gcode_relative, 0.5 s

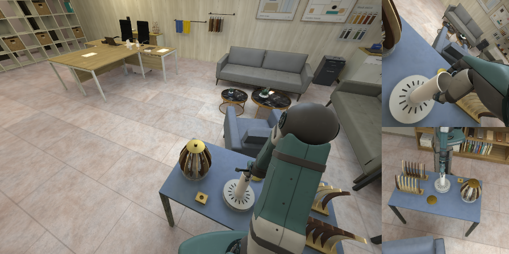R 448 -177 1061, -6 3 -100, 89 -45 -6, 32, tips 15 13 125, 15 79 125, 6 40 64. Base. Camera 24 168 1820, 75 -4 -66, -6 -100 0

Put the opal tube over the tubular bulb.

G91 G1 X2.4 Y-1.1 Z-2.1 A0.2 B-0.1 C0.1 S17.1
